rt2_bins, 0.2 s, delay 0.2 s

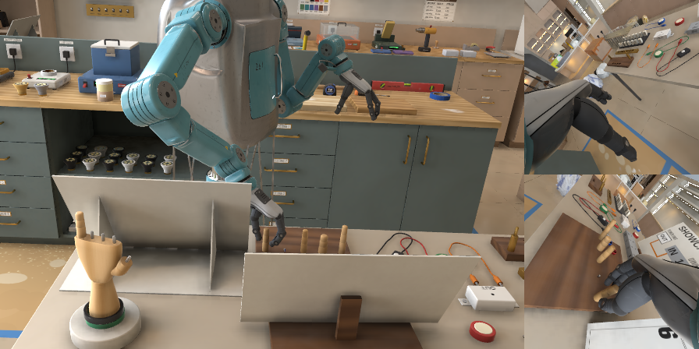R 274 -314 51, 0 0 -100, 100 -7 0, 26, tips 15 27 124, 24 68 126, 7 67 125. L 370 176 278, 0 0 -100, -100 0 0, 96, tips 15 12 123, 21 -106 124, 4 -106 125. Base. Camera 645 -1321 686, -33 86 -39, 92 38 5

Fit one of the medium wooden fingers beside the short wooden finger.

0 128 128 128 128 128 128 214 128 128 128 128 127 128 128 127 128 128 128 128 128 128 128 0 128 128 128 128 128 128 128 128 128 128 128 128
